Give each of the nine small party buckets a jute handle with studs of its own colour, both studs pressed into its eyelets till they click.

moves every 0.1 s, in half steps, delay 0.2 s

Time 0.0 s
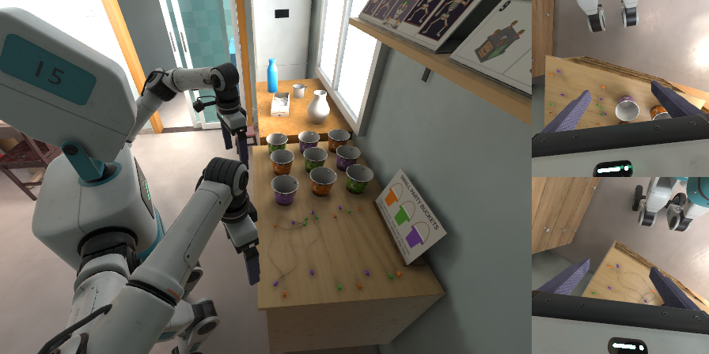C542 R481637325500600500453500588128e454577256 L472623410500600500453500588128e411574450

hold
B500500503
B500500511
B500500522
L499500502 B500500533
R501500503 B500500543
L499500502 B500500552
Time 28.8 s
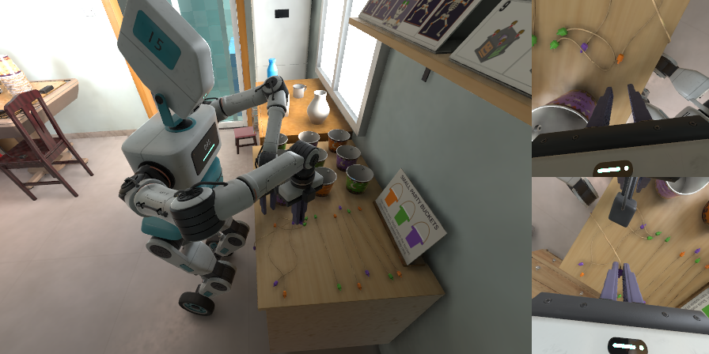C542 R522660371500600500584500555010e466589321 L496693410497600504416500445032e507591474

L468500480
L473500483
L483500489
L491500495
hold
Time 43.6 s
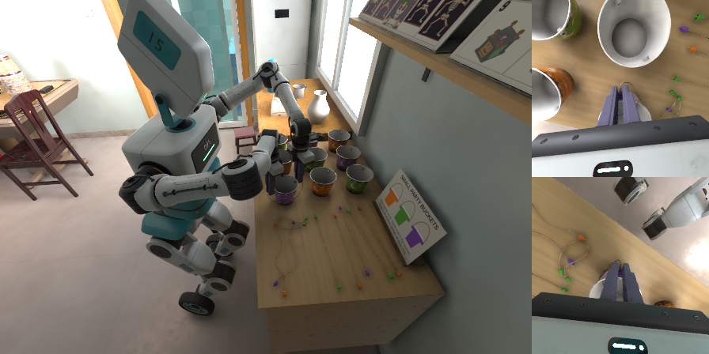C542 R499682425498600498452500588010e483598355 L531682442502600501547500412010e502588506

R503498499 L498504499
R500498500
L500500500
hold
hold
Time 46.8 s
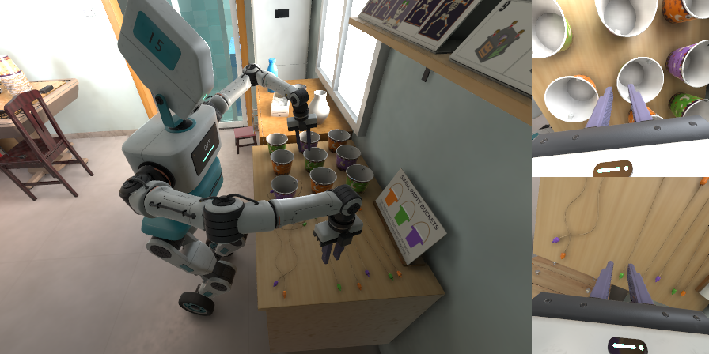C542 R548683345499600496596502528030e476604329 L542672486515599499599485498033e481599542

R511518488497508496500
R505506498499502497500
hold
hold
hold
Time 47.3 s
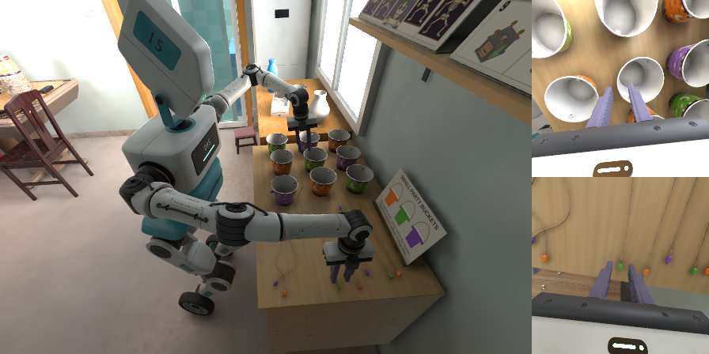C542 R553693336500600495600500509033e479613333 L542672486515599499599485498033e481599542

hold
L500510500
L502520501500498500500
L502534501
L502542501
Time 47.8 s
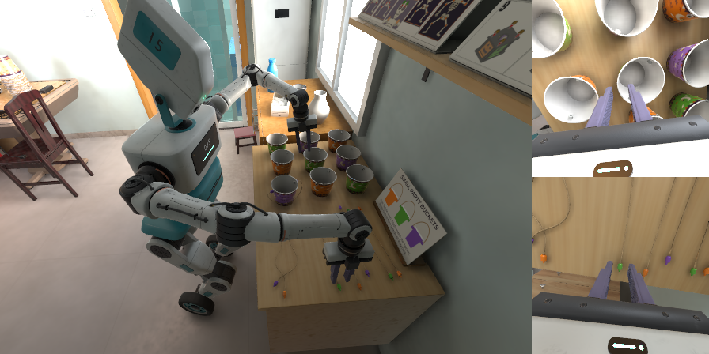C542 R553693336501600495600500509033e479612332 L542673486515599499599485498033e482599542

L502536501
L502524501501500498467
L500512500
L498502499500500500500
L500500500
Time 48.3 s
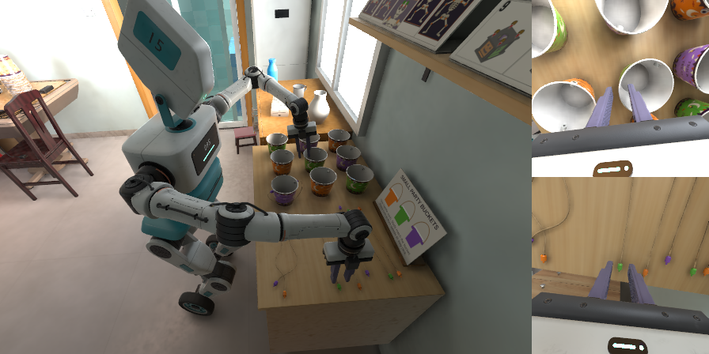C542 R553693336501600495600500509033e479612332 L542682487515599500599485499033e483602542

hold
hold
L500498500
L500486500
L501470498
L500444496500502500500e495478497
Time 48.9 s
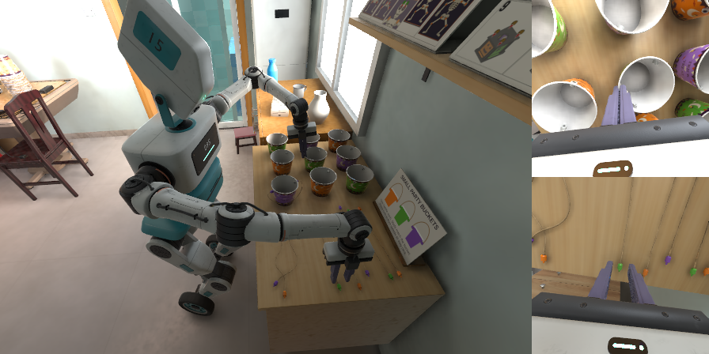C542 R553693336501600495600500509033e479612332 L542682487515599500599485499001e483602542

L499418490500506500500e494468494
L498394470500516500500e502460483
L496384448500528500500e513452468
L495396422502542501500
L494418401502554501500
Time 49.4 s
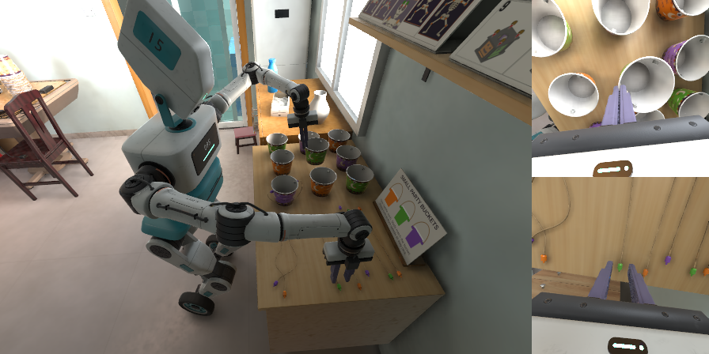C542 R553693336501600495600500509033e479612332 L542663483515599499599485492001e482596540

L495448388500562500500
L493474383500564500500
L493500383500564500500
L493520383497564501500e542498427
L493540383497564501500
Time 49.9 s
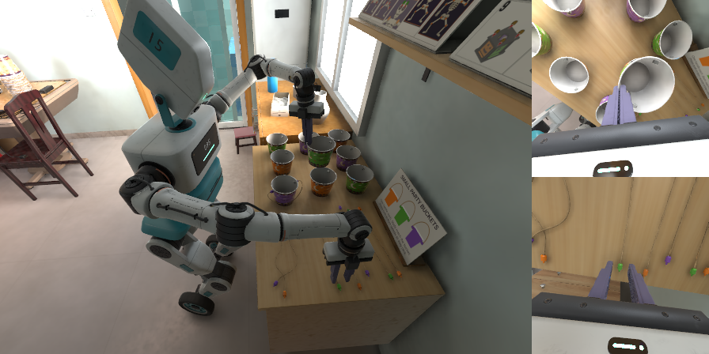C542 R553693336501600495600500509033e479612332 L541644456512599493582486444001e492585524

L493558383498564499500
L495578383498564499500
L495592383498564499500
L495594383498564499500
L496590386498562499500
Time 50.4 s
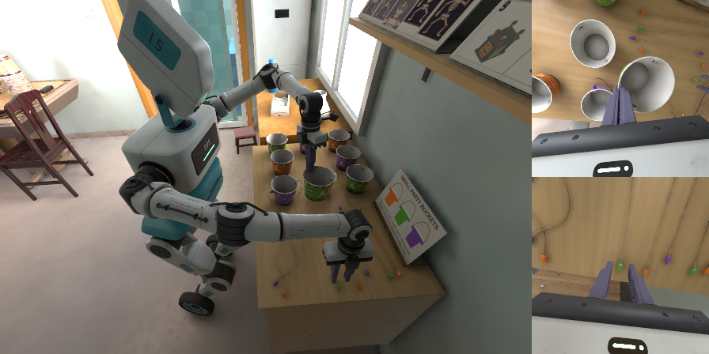C542 R553693336501600495600500509033e479612332 L539657423504599487533486407001e505589500

L496576398496554498500
L498560417496544498500
L499540443499532497500
L502524467499520497531
L502512488
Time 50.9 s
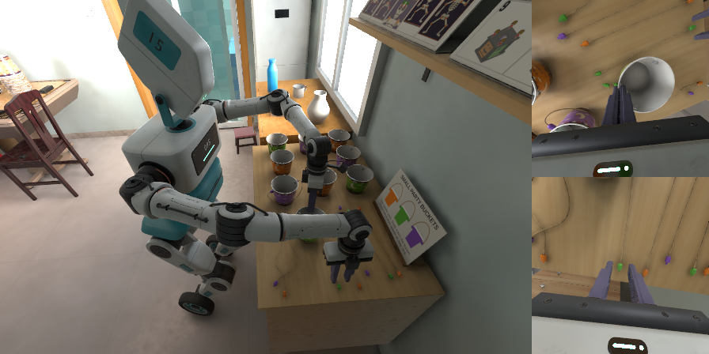C542 R553693336501600495600500509033e479612332 L537679394496599486480485403001e510605472

hold
L504500502
hold
hold
hold
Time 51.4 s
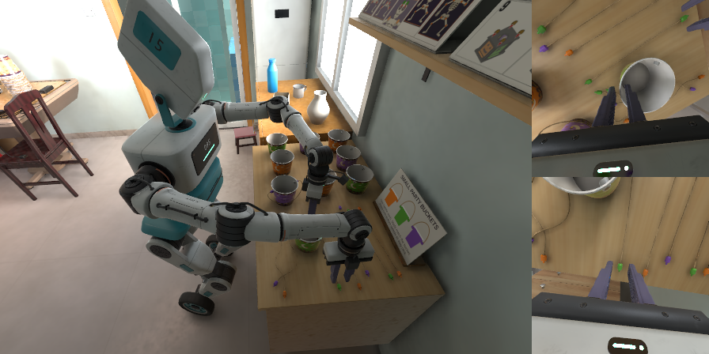C542 R553693336501600495600500509033e479612332 L537682389496599486471485405031e510608467

L500500500
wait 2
L503486504501510498500
L505470507502520496500
L508454514503536495500
L514448521507554492500
L517464527509568491500
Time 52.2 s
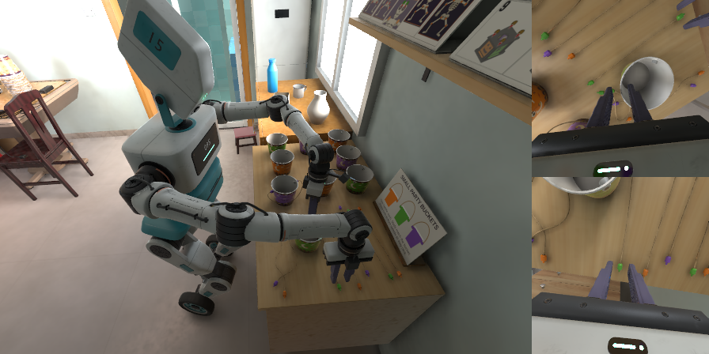C542 R553693336501600495600500509033e479612332 L538679390496599487464486408032e510606467

L518494530511576492500
R500500500 L520530531510580494500
L521558532512580495500
L518578530511572497500
L514586524508562498500
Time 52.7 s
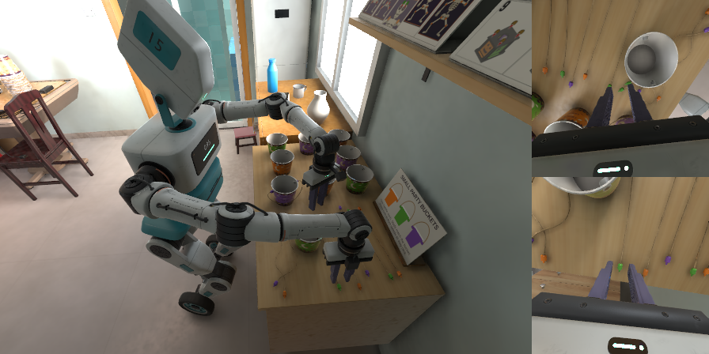C542 R553693336501600495600500509033e479612332 L542674397498600497414497449032e509605466

L511568517507544499500
L506542510504526500500
L503520504
hold
L500500500500500500500
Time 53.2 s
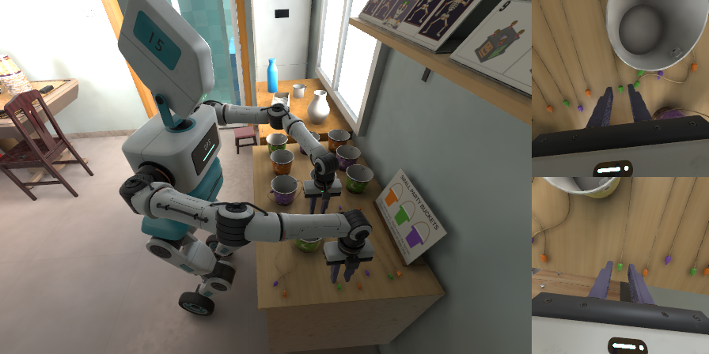C542 R553693336501600495600500509033e479612332 L546692403500600505400500497032e510615465

hold
R500502500500500500496 L500500500500500500497
R500506500 L501504498
R500512500500500500490 L501512498500500500491
R501524498 L498524499
R501532498500500500489 L498532499e498508499
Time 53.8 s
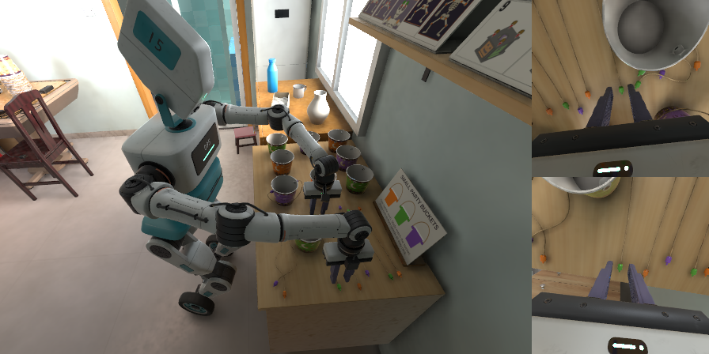C542 R553693336501600495600500509033e479613332 L546694403500600506400500498032e510615465

R501530498 L500530500
R501520498 L500520500
R500512500 L499512502
R502504501500500500478 L500504500498500499477
hold
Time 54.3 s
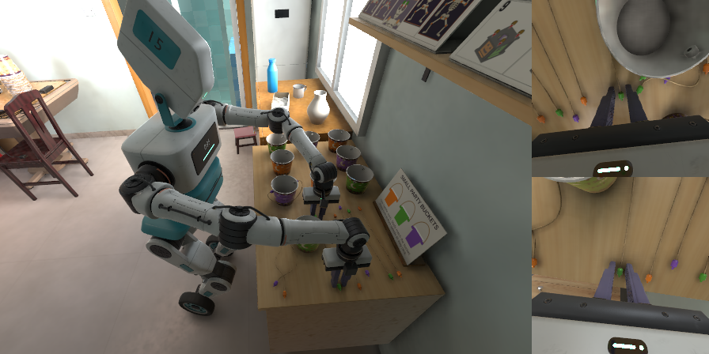C542 R553701336500600495600500509022e480616333 L546701403500600506400500498023e510618463

R500500500 L500500500500500500500
hold
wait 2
R500498500 L500498500
R500486500 L500486500
R501468503 L502468496
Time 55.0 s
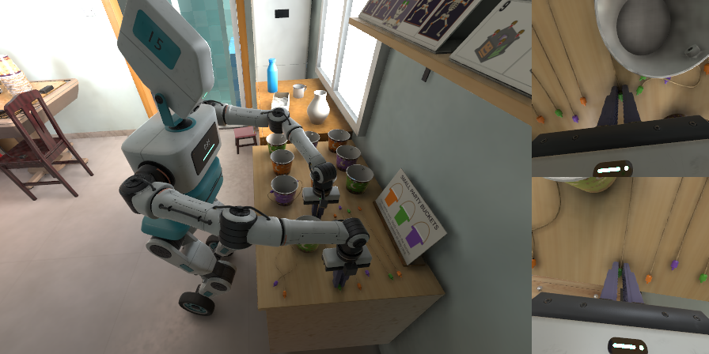C542 R553701336500600495600500509010e480617334 L546701403500600505400500498010e510618464

R499440515503500499500 L503438486498500499500
R495414529504500500500 L501412473496502500500
R493386537506504501500 L499388463494506499500
R491374538506514501500 L496376461494512499500
R488382526504532500500 L484382471497530501500
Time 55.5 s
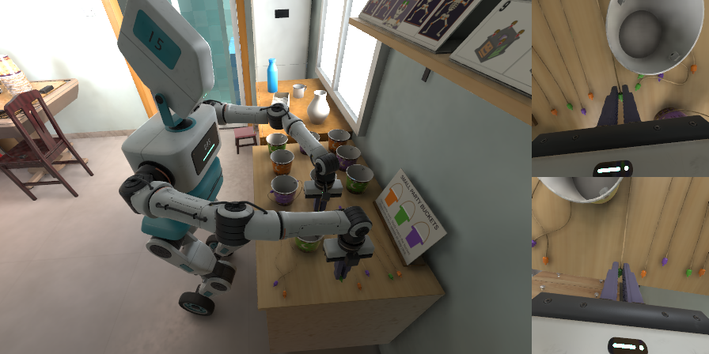C542 R553688339501600496600499509010e479609332 L546688400500600503400500498010e509612463

R486400513504552502500 L470400484499552502500
R484430505502574501500e490458506 L457430490500572500500
R482458504500588500500e485462499 L451456494500586500500
R481480501500596500500 L447480494502592501500
R479494500502600501500 L446494491502596501500
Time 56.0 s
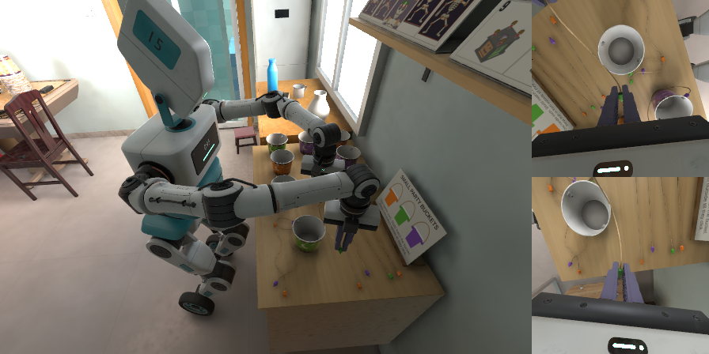C542 R550659345500600500595500469010e476595333 L540659393501600500407501537010e506599460

R479502500502600501500 L446502491501596503500
R478500502500598500500 L444502490501596503500
R477500504500598500500 L444502490502596501500
R477500505500600500500 L445500488502596501500e497496496
R477500505500600500500 L447500485501596503500
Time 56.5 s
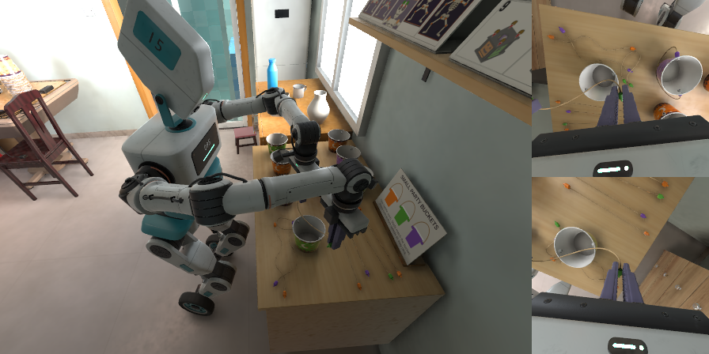C542 R544656345500600500531500405010e471589329 L525657391501600500473500596010e507598463

R475504512500598500500 L451504482499594502500
R475520512500588500500 L458520482500586500500
R478540511500574500500e490506481 L466540484500572500500
R485564508500554500500e497528476 L477562488500552500500
R491576504500534500500e504536480 L486576492500532500500
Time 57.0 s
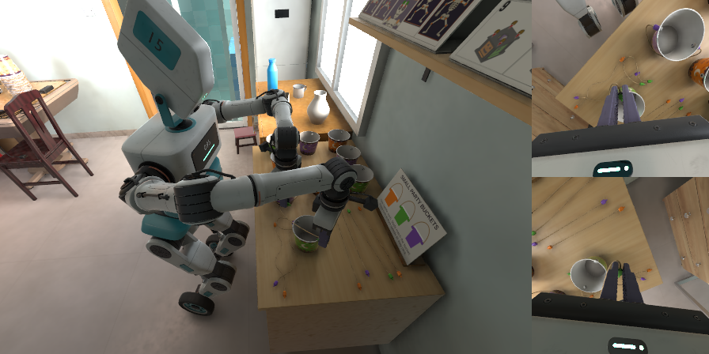C542 R537658348500600499442500418010e466584326 L511658386500600500559500581010e506599461

R496562503500516500500e506526489 L493564496500514500500
R499538502 L498538499
R499518502 L500518500
hold
hold
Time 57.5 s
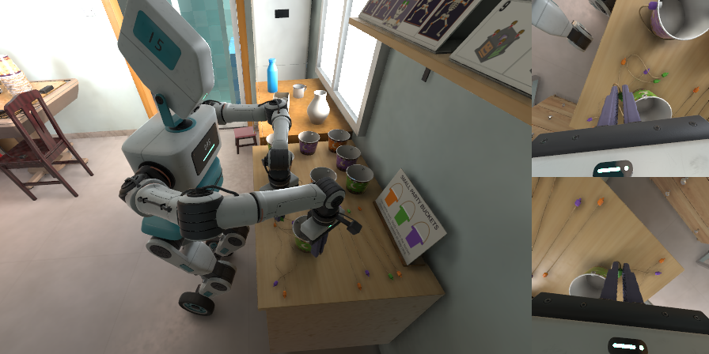C542 R535674349500600499421499438010e467590322 L507674384500600500579500561010e508608460

hold
R504502505 L507502504500498500500
R512506511500496500500 L517506507500496500500
R526514523500492500500 L527514513499494502500
R536520533501492498500 L535520519500492500500
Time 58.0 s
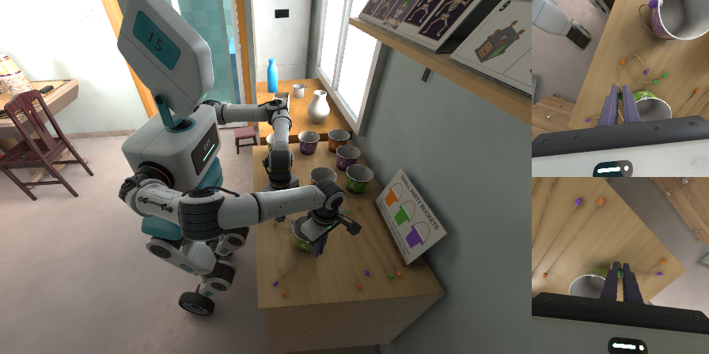C542 R536675350500600499422500438010e467591322 L508675385501600500578500562010e508608460

R542522536501494498500 L538522526500494500500
R540520535 L536520526
R529516527 L525516521
R516510516 L514510512
R507504508 L508504502
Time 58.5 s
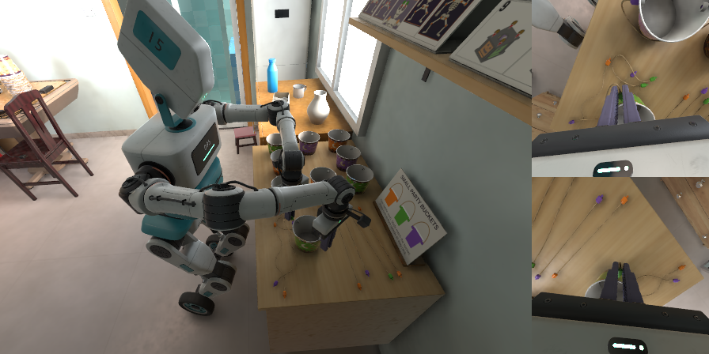C542 R545680359500600500425500434010e476597332 L518680391500600500575500566010e510611465

R499502506 L507500495
R494500506 L506500494
R495498504 L505500496
R497500501
R497502501 L501502498
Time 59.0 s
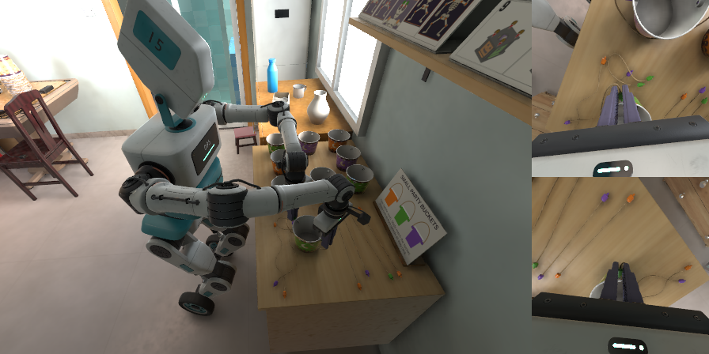C542 R546681361501600500425500434010e477598334 L520681391500600500575500566010e510612466

R497504501 L501504498
R498506504 L501504498
R498506504 L501506498
R499506502
R497502501 L501502498
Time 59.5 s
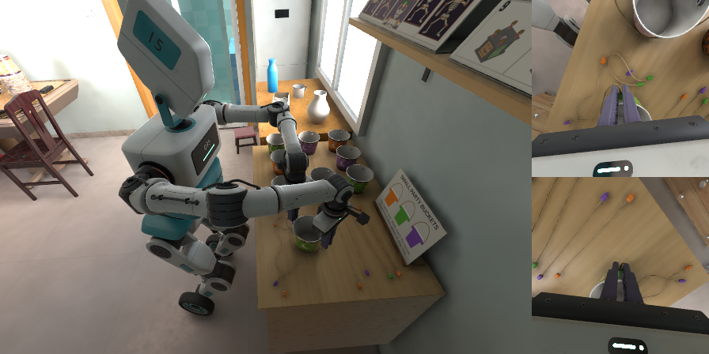C542 R546682361501600500425500434010e477598334 L520682391500600500575500566010e510612465

R496502503 L502500496
R495500504 L505498496
R494500506 L506496494
R493500510 L507496490
R490498515 L511496488
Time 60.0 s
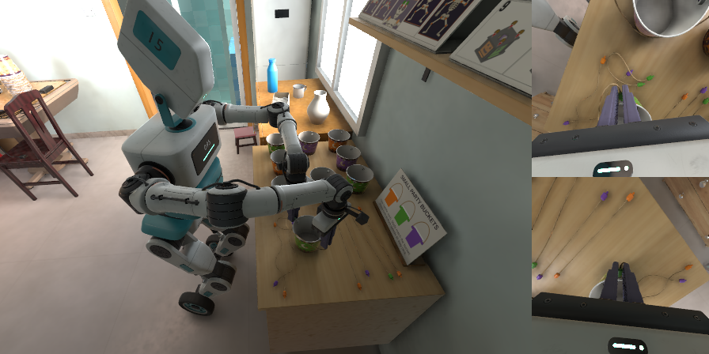C542 R546682361501600499425500434010e477598334 L520682391499600500575500566010e510613465

R489498517 L512496486
R489498517 L512496486
hold
hold
R494504511 L506498497
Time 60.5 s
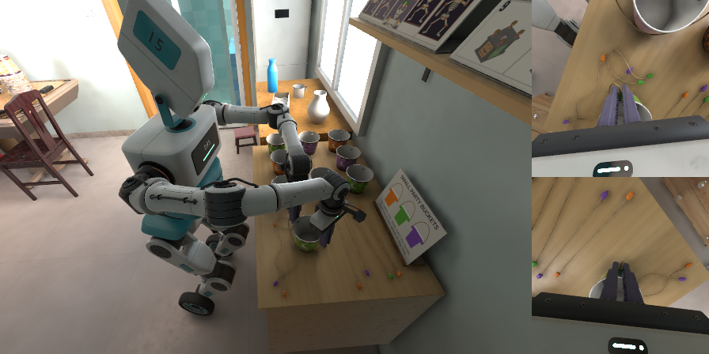C542 R545681362502600498425500434010e476596334 L521682389498600502575500566010e509613462

R497504505 L502498501
R499502502
hold
hold
hold
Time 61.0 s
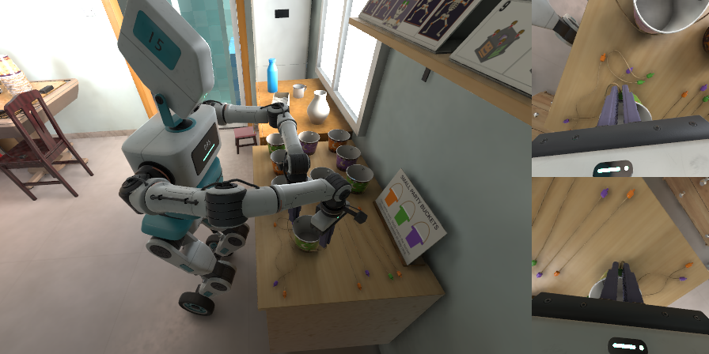C542 R545682362501600500425500434010e477597334 L521682389500600500575500566010e509612464

R499500502500500500514 L500500500
hold
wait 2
R502498501
R504490497
R505478496
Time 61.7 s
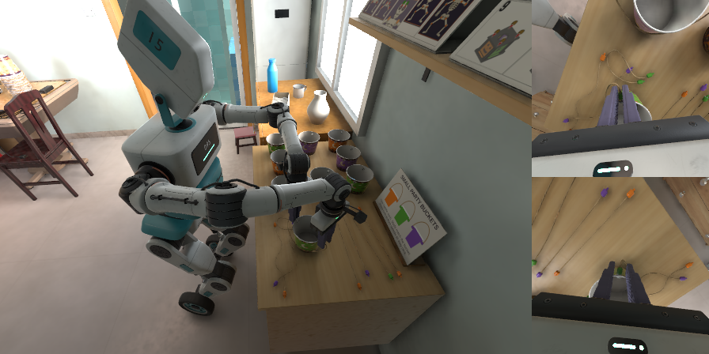C542 R544682362501600500425500434024e477597334 L521682389500600500575500566010e510612464

R501460498
R498450504 L501498503500498500500
R496456503 L504486514500490500500
R499472502 L509468530500482500500
R499488502 L519438558502464501500
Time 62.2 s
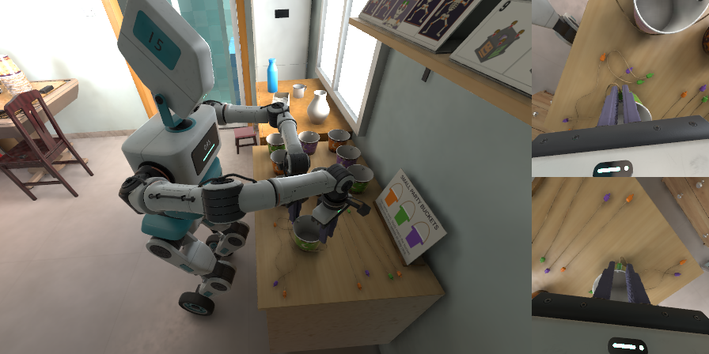C542 R545673363501600500425501434024e476594334 L521682390500600500574500567010e510612464

R500496500 L527412585502446501500
L532390609500432500500
R500500500 L535380624499424502500
L537394632501420503500
L537420632504418502500e474462598
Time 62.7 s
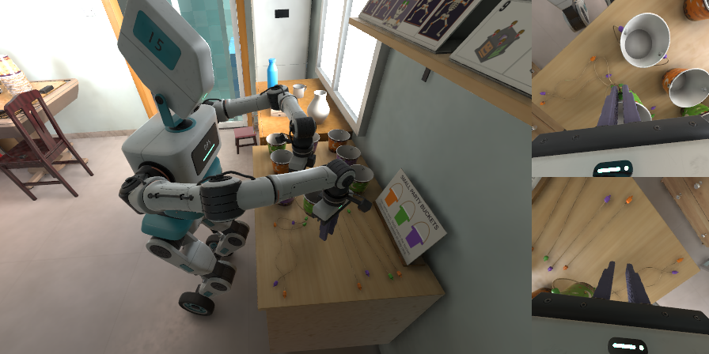C542 R545670362501600500425500434024e475592334 L528659412501600499535500594010e511602482

L537452632502418501500e472474594
L537478632502418501500
L538498630502420501500
L538514623502424501500
L532534604502434501500
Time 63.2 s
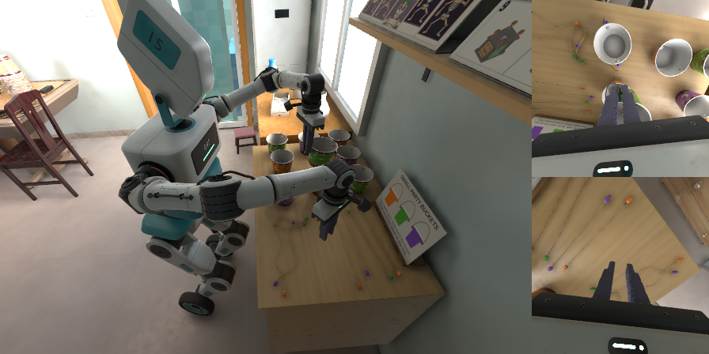C542 R544670363501600500425500434024e475592334 L537644445500600499465501594010e503594510

L524554581502450501500
L517574552501468498500
L508588527501484498500e490530527
L501594510e496530516
L502592501e500530509
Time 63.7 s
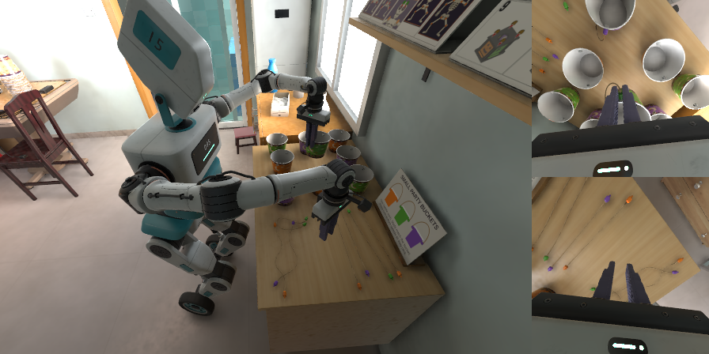C542 R545670363501600500425500434024e475592334 L545658471500600500420500560010e497602527

L500580500500500500500
L500562500
L500542500
L501524498498500499514
L500510500
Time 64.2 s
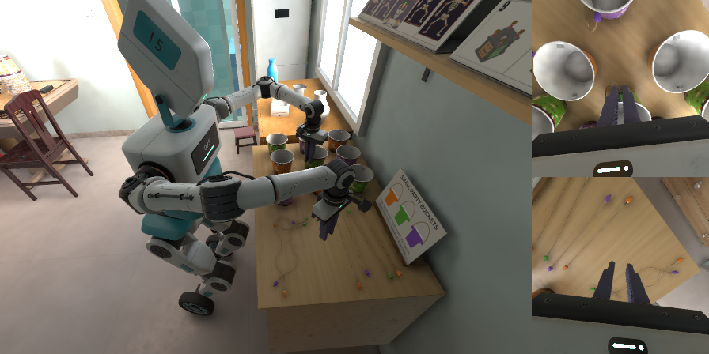C542 R545670363501600500425500434024e475592334 L545679472499600500420499559010e497609529

hold
hold
hold
hold
hold
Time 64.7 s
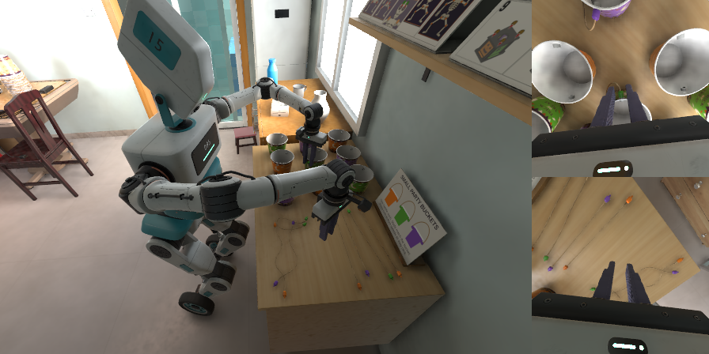C542 R545670363501600500425500434024e475592334 L545682472500600500420500559024e497611529

hold
L499488497
L497474496
L499456497
L502446501
L501454503
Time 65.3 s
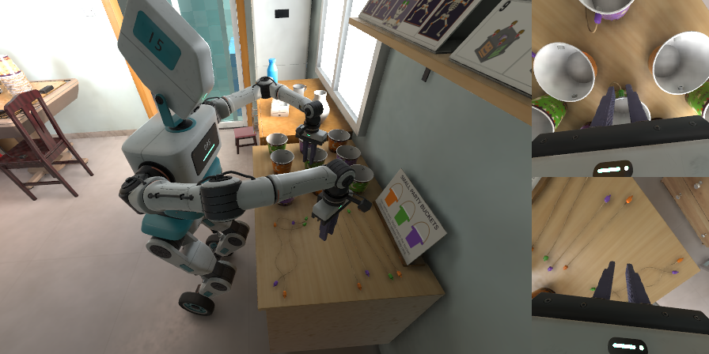C542 R545670363501600500425500434024e475592334 L545679471500600500420500559024e497610529

L501470503
L502486501
L500496500
hold
hold
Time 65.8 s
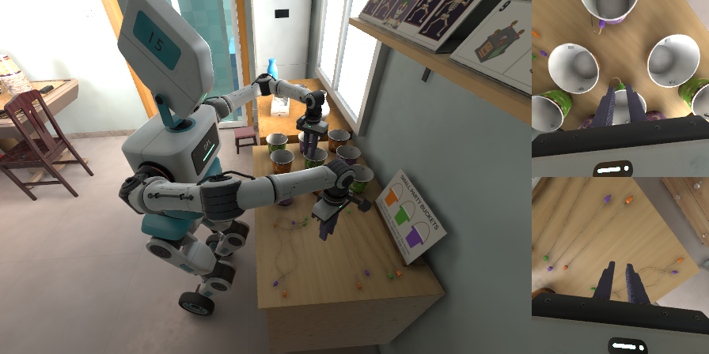C542 R545670363501600500425500434024e475592334 L545669472500600500420500559024e496607529

L500500500 B500500501
B500500510
B500500527
R501500503 L501500503 B500500544
L500500504 B500500555
R500500504 B500500558
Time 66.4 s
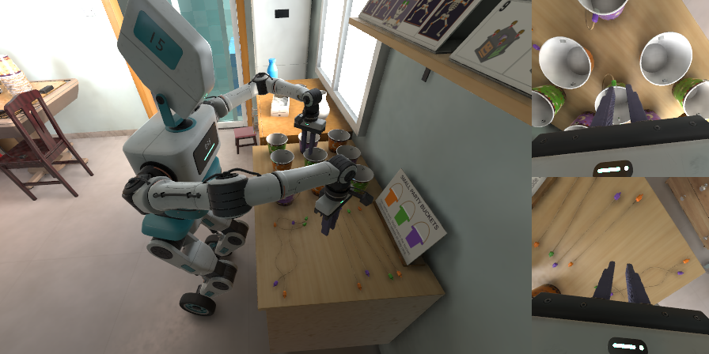C542 R547670367501600500427501431024e479592337 L543669477500600500417500556024e493607532

B500500556
B500500547
R501500498 B500500532
R500500496 B500500514
L502500496
